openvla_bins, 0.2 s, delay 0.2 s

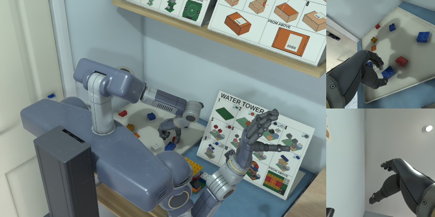R 314 62 1125, 91 -29 -30, -39 -83 -39, 96, tips 15 -12 123, 21 106 124, 4 106 125, -13 107 122, -28 104 102. L 33 134 1828, 0 82 58, 79 36 -50, 40, tips 15 -19 124, 24 -75 125, 6 -75 125, -10 -40 66, -22 -39 60. Base. Camera 1229, 1 -82 -58

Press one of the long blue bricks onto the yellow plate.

128 128 128 128 128 128 255 128 128 128 128 128 128 128 128 128 128 128 128 128 128 128 128 129 129 128 123 125 107 128 128 128 128 128 128 128 128 128 128 128 128 128 128 128 128 128 128
